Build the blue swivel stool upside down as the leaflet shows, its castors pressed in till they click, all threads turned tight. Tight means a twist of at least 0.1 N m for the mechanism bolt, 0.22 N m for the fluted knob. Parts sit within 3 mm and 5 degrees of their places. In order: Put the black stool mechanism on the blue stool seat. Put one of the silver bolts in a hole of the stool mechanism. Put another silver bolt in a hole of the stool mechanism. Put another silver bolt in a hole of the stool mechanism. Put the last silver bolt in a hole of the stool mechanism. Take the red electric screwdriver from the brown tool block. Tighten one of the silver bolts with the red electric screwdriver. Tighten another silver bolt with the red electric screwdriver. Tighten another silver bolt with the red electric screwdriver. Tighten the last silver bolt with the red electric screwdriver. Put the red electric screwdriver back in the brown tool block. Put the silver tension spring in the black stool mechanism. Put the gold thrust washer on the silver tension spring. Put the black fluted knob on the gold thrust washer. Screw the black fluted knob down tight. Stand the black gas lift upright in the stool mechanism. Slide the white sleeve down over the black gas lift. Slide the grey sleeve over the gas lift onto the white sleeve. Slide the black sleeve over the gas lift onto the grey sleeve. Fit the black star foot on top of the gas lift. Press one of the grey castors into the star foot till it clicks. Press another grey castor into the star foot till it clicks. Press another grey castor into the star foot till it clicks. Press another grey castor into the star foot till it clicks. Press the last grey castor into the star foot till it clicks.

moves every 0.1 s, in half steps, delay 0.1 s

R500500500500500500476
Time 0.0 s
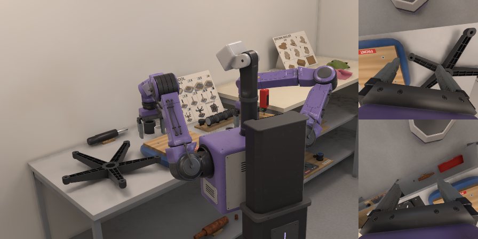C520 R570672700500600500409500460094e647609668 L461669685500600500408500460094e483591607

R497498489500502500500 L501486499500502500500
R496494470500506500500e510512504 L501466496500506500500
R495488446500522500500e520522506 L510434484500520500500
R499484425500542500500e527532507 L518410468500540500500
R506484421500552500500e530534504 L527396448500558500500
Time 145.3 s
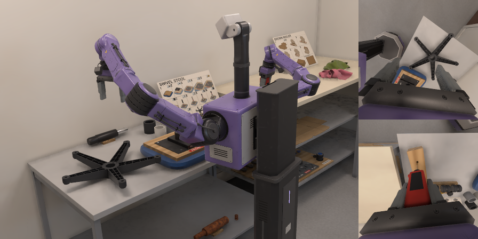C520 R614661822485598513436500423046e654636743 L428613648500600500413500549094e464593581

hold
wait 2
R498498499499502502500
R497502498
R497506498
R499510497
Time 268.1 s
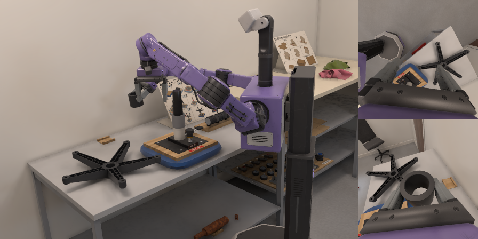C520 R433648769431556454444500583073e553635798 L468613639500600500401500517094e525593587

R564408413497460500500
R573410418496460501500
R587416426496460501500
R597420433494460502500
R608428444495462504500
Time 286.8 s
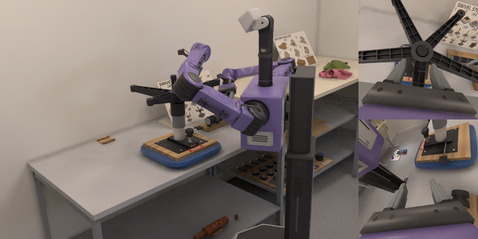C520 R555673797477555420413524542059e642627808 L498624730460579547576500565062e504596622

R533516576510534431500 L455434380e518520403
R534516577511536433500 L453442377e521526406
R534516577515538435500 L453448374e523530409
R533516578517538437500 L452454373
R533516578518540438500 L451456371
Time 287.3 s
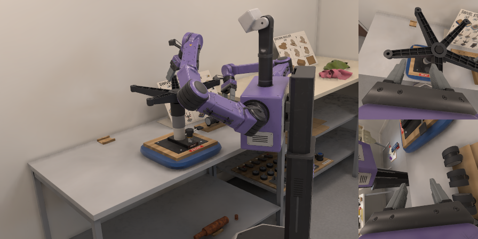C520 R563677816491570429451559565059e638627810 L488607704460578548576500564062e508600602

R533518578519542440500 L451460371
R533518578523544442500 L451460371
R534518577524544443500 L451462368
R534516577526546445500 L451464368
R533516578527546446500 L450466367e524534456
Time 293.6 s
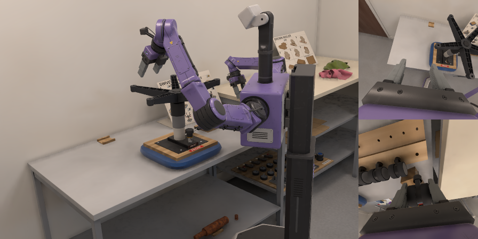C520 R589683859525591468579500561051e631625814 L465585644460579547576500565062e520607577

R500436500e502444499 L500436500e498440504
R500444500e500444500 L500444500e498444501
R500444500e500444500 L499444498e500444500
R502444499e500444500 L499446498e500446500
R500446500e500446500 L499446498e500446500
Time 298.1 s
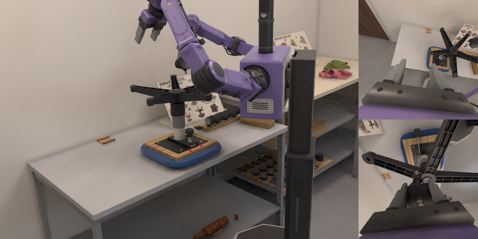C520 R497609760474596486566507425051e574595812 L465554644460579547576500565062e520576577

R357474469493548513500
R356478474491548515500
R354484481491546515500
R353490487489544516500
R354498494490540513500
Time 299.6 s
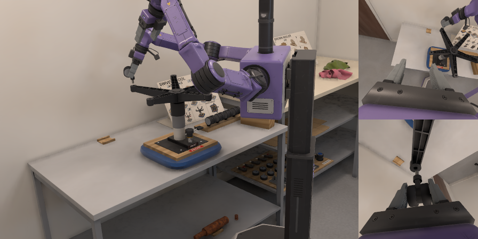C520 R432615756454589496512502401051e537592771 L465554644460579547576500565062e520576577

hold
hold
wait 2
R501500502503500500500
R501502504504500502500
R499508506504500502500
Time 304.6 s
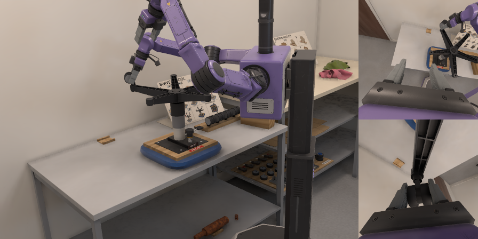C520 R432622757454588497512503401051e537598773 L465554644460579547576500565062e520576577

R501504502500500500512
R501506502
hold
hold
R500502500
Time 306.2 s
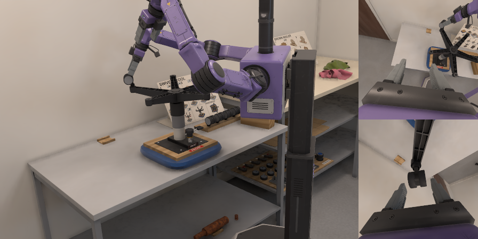C520 R433611757454588497512503401063e537591771 L465554643460579547576500565062e520576577

R588506588505482494496
R603520597505472491500
R609528598507462487500
R609534595508456484500
R609538592508450481500
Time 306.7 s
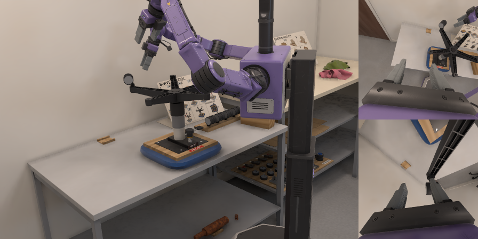C520 R449609773457590494524505403059e549595793 L465554644460579547576500565062e520577577

R608540591507448482500
R608540591505446484500
R608544591503444485500
R610546590502444486500
R611548588500444487500
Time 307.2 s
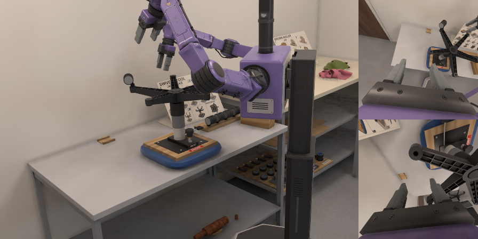C520 R471617792471595486557505418059e566597808 L465554644460579547576500565062e520577577

R610548587500444487500
R610550587499444488500
R610554584496444488500
R610556584494446489500
R611556581493446491500
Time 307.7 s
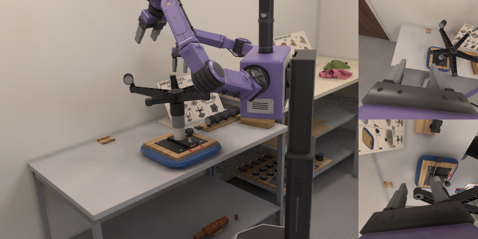C520 R497628813488597477587499451059e583598816 L465554644460579547576500565062e520577577

R610556580491446492500
R608558578489444493500
R609562575488444494500
R607564574486446495500
R608568571486446495500
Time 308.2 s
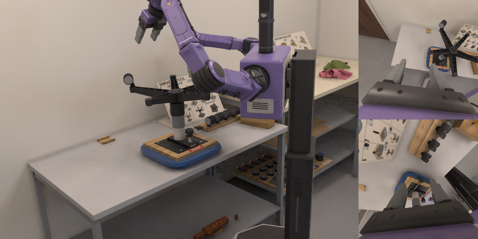C520 R520641829505595469599492490059e596598819 L465554644460579547576500565062e520577577

R607570569485446497500
R607574566482446496500
R606576562480448497500
R605580558479448499500
R603584555479450499500
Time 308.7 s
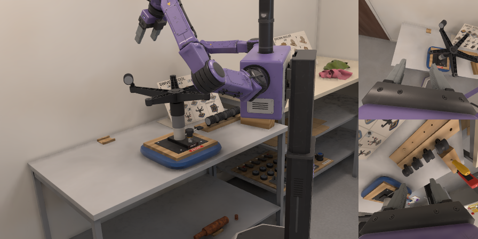C520 R543656844521590462595491530059e601600819 L465554644460579547576500565062e520577577

R599590547479452499500
R596596542480458500500e489534499
R588604533483466501500e492542496
R578608523487476500500
R557600512493484501500
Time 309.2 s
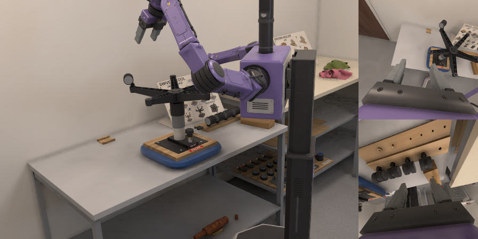C520 R562673853533584458581497558059e600606819 L465554644460579547576500565062e520576577

R536580505
R518548501
R507522499
hold
R500502500
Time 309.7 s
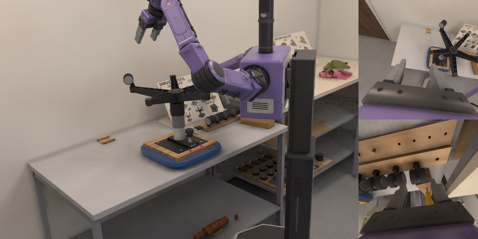C520 R572691856537582457576500565059e598612818 L465554644460579547576500565062e520577577

hold
hold
hold
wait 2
R504516495
R510534490
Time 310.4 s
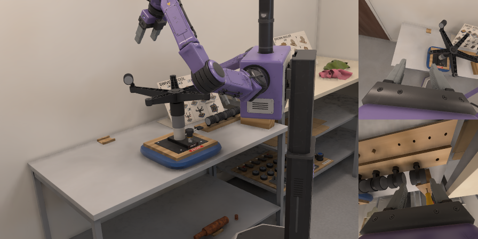C520 R572691856537582457576500565059e598612818 L465554644460579547576500565062e520577577

R515556483
R518568478500502500500
R518568478
R515558481
R509538488
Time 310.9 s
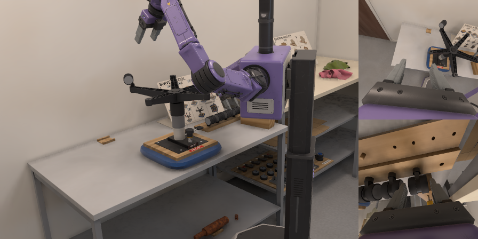C520 R574700853537582457576500565059e599616817 L465554644460579547576500565062e520577577

hold
R502506499
hold
hold
R500500500500500500460
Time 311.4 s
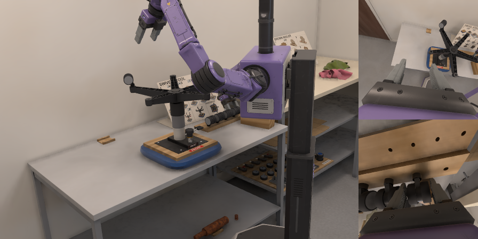C520 R576707851537582457576500565059e599618817 L465554644460579547576500565062e520577577

R500500500500500500460
R500500500500500500460
R500500500500500500490
R500500500500500500490
R500500500500500500490
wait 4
R502480499
R502458499
R504424499
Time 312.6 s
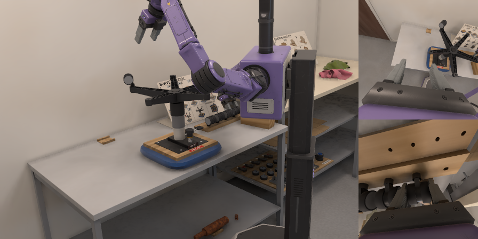C520 R576707851537582457576500565051e599618817 L465554644460579547576500565062e520577577

R503402498498502501500
R497382490500504500500
R487374477500508500500
R474374460500510500500
R464378447500514500500
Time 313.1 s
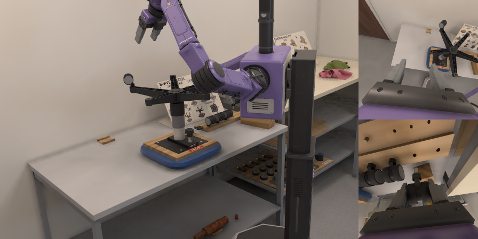C520 R576686849535583457577500563051e611607819 L466554644460579547576500565062e520577577

R454386434500516500500
R445394426500520500500
R439402418500520500500
R436406413500522500500
R433412410501522502500
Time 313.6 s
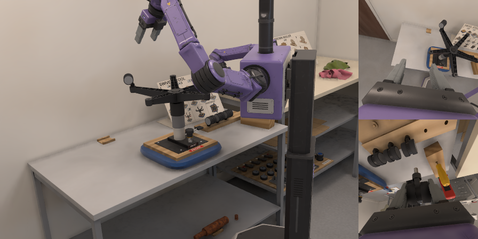C520 R566663836530584454584499553051e620602818 L465554644460579547576500565062e520576577

R431416407501522502500
R428422404501522502500
R427426402500524500500
R424430402498524501500
R423432400498524501500
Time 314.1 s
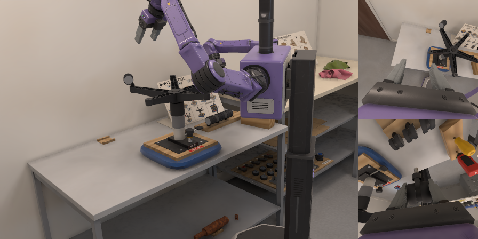C520 R553647819522585452591499541051e620600818 L466554644460579547576500565062e520576577

R420436397498522501500
R419438396498522501500e449496509
R419442396498522501500e445496507
R420444393498522501500e438498505
R420448393498522501500e431496503
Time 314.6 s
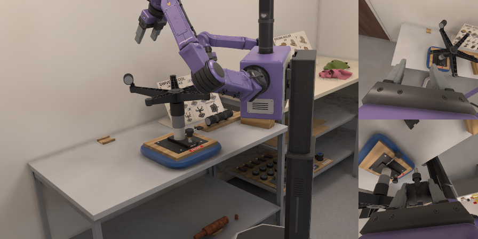C520 R536632795513585449597500524051e611599819 L465554643460579547576500565062e520577577

R418450391496524501500
R417452392496524501500
R416454391496524501500
R416456391496522501500
R414458389496522501500
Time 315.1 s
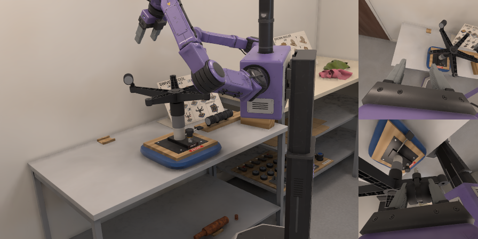C520 R520622776505585447600500509051e596597819 L465554644460579547576500565062e520576577

R416460388496522501500e401498473
R415462386496524501500
R415466386496524501500
R413468388494524502500
R413470388494522502500
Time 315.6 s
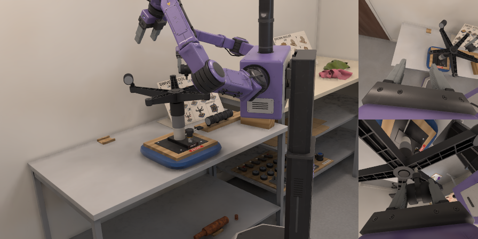C520 R501613750495584446600500491051e575596813 L465554644460579547576500565062e520576577

R413472388494522502500
R414476385493522501500
R414480385493522501500
R414484385493522501500
R414486385494520502500
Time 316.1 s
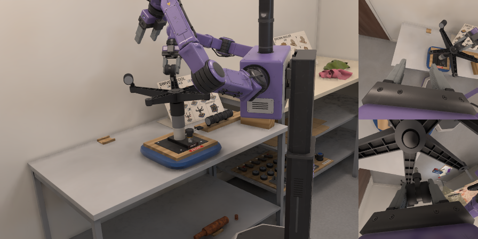C520 R483608727487582444597499476051e556593800 L465554644460579547576500565062e520576577

R414492385494518502500
R414500385494516502500
R416516388496512501500
R421528394496510501500
R439540418
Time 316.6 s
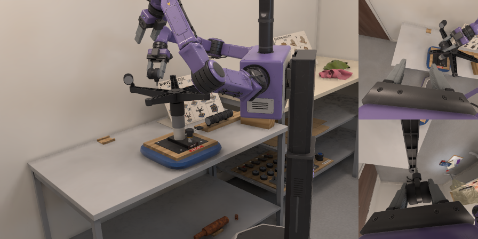C520 R465607703480580444593498464051e541590780 L465554643460579547576500565062e520576577

R460544445
R479536473
hold
hold
hold
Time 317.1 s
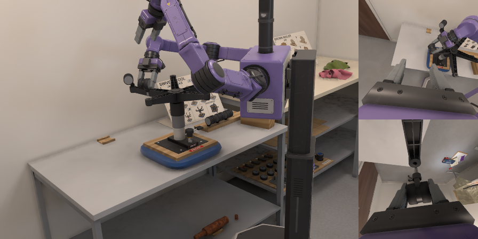C520 R457614692478580443592498461051e536593769 L465554643460579547576500565062e520576577

hold
hold
hold
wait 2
R502502499
R502504499501500502500
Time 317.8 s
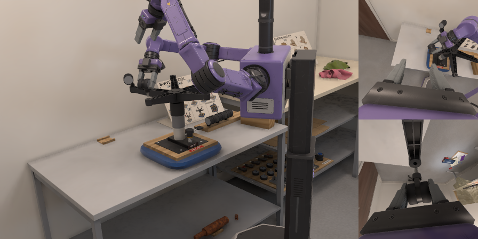C520 R457614692478579443592498461051e536593769 L465554644460579547576500565062e520576577

R502510499
R500514500
R500518500
R501518502
R501518502
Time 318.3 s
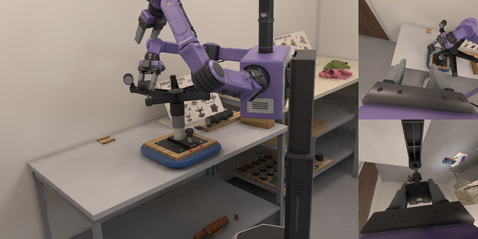C520 R457616692477580444592499461051e536594769 L465554643460579547576500565062e520576577

R501518502
R500520500
R500518500
R500514500
hold
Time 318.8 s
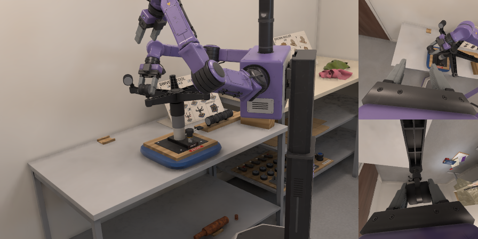C520 R457621692478580444592499461051e536597770 L465554644460579547576500565062e520576577

hold
hold
R502504496503500500500
R501510492504500499500
R501516489507500499500
R500520487
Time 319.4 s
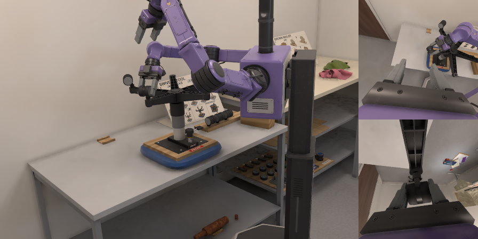C520 R457622691478580445592499461051e536597769 L465554644460579547576500565062e520576577

R500520487504500499500
R501518489
R501514494503500500500
hold
hold
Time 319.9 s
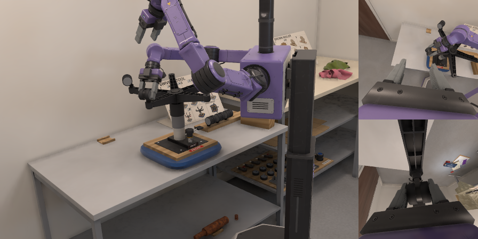C520 R457625689478582447592500461051e535597767 L466554644460579547576500565062e520576577

R497510500
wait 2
R496518495502500499500
R495524494
R494532489503500498500
R493538488
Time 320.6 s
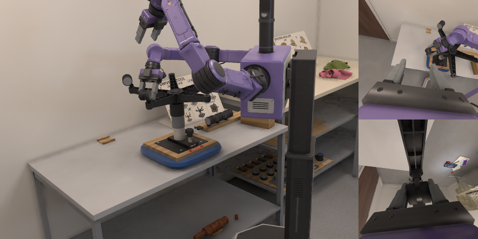C520 R457626689478582448592500461051e535597767 L466554644460578547576500565062e520576577

R494538489
R494534492
R496520498
R498506504500500497500
R501492512498500501500
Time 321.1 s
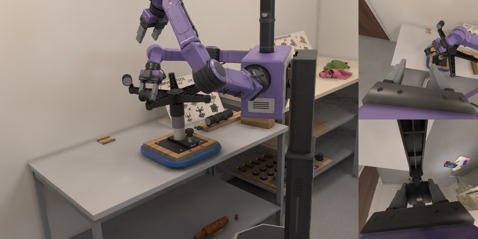C520 R457626688478582448592500461051e535598766 L467554644460578547576500565062e520576577

R503480518496500501500
R507472519494500502500
R509468518495500504500
R510474513
hold
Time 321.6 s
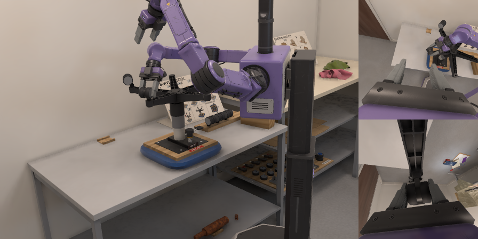C520 R458623691477580444592500461051e536598771 L465554643460579547576500565062e520576577

hold
hold
R499500498
R500504497501498502512
R502504499
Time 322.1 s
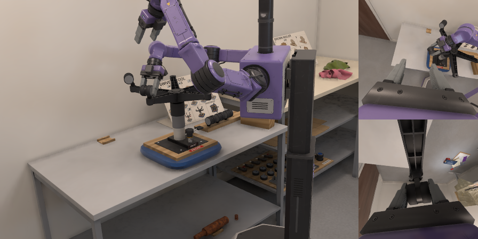C520 R458622692476579444592500461051e537598772 L465554644460579547576500565062e520576577

hold
hold
hold
hold
hold
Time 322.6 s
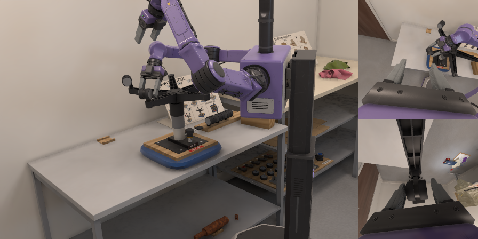C520 R458622692476579444592501462063e537598772 L465554643460579547576500565062e520576577

R500480500
R500456500
R500424500
R504406505
R514404522
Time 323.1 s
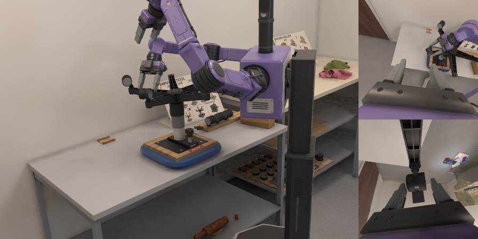C520 R458616692476579444592501461063e537594771 L465554644460579547576500565062e520576577

R531418544500498500500
R549442576502496499500e528484562
R561466599503492500496
R571486612504486499500
R575502617504482499500
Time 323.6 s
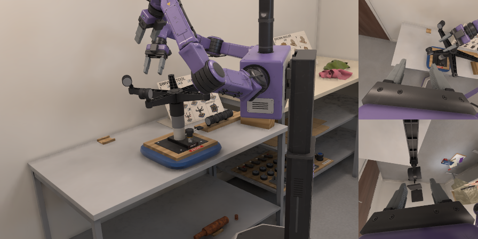C520 R467600704477580444593502464059e541588779 L465554643460579547576500565062e520576577

R578514617506478498500
R578522617506478498500
R578528614506476498500
R578534614506476498500
R578538614506474498500
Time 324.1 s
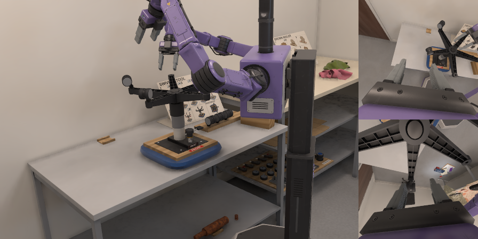C520 R481602726484582445597503477059e555591799 L465554643460579547576500565062e520576577

R578540614506474498500
R575542614506474498500
R574544612506474498500
R574548609503474498500
R574550609503474498500
